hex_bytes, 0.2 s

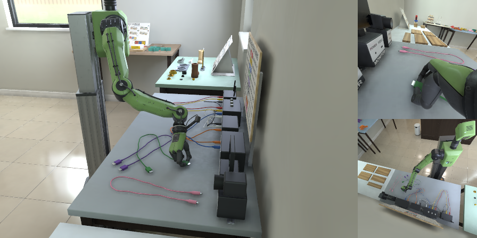R 30 662 1009, 34 92 -21, -50 -1 -87, 7, tips 17 32 106, 19 62 109, 6 45 63, -10 43 56. Base. Camera 663, 0 41 91, 100 0 0

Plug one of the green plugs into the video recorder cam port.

7F7805814800800800FFF7EB802805800800800800800800800800800800800800
